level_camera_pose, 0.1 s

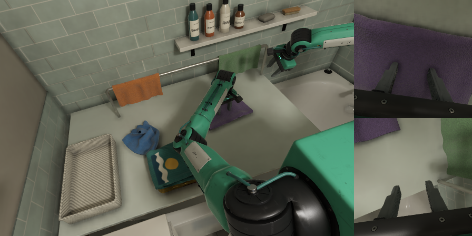R 383 636 830, -22 90 38, -21 -43 88, 44. L 146 799 742, 1 100 -1, -91 0 -41, 52. Base. Camera 820, -10 74 67, 99 13 0
R596659458478590538479457588044 L537700435501600499409500459052 B500500500

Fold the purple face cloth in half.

hold
